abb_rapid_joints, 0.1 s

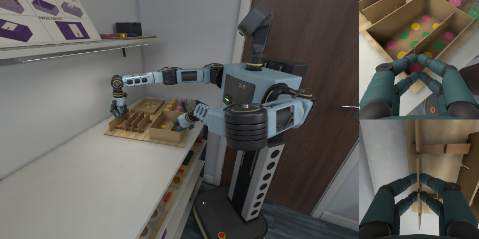R joints 83 36 -82 33 -100 81 32, 631 -439 65, 10 -7 -99, -82 57 -12, 0, tips 19 -7 130, 19 7 130, -19 7 130, -19 -7 130. L joints 97 22 -109 124 -122 33 -50, 337 -130 106, 13 -70 -71, -98 -18 0, 0, tips 19 4 130, 19 -9 131, -19 -7 131, -19 6 131. Torso joints 702. Base. Camera 597 577 555, -30 -82 -48, -94 34 1
T_ROB_R: MoveAbsJ [82.8,36.3,-82.1,33.0,-100.0,81.1,31.5], vmax, fine, tool0;
T_ROB_R: g_MoveTo 0.0;
T_ROB_R: Set_thumb [18.6,-7.2,130.5];
T_ROB_R: Set_index [18.6,7.1,130.4];
T_ROB_R: Set_middle [-18.6,7.4,130.4];
T_ROB_R: Set_ring [-18.6,-6.8,130.3];
T_ROB_L: MoveAbsJ [96.8,22.2,-108.7,123.6,-121.9,33.3,-50.2], vmax, fine, tool0;
T_ROB_L: g_MoveTo 0.0;
T_ROB_L: Set_thumb [18.6,4.2,130.1];
T_ROB_L: Set_index [18.6,-8.9,130.6];
T_ROB_L: Set_middle [-18.6,-6.7,130.5];
T_ROB_L: Set_ring [-18.6,6.4,130.6];
Set_torso [701.8];
Set_base [0.0,0.0,0.0];

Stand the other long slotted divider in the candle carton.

T_ROB_R: MoveAbsJ [85.3,37.0,-82.0,34.3,-100.2,83.7,31.9], vmax, fine, tool0;
T_ROB_R: g_MoveTo 0.4;
T_ROB_R: Set_thumb [18.6,1.6,126.4];
T_ROB_R: Set_index [18.6,-7.4,123.4];
T_ROB_R: Set_middle [-18.6,-7.6,123.1];
T_ROB_R: Set_ring [-18.6,6.6,123.1];
T_ROB_L: MoveAbsJ [96.5,22.1,-108.8,123.5,-122.2,33.2,-50.1], vmax, fine, tool0;
T_ROB_L: Set_thumb [18.6,2.2,129.4];
T_ROB_L: Set_index [18.6,-5.0,129.2];
T_ROB_L: Set_middle [-18.6,-3.0,128.7];
T_ROB_L: Set_ring [-18.6,2.8,128.7];
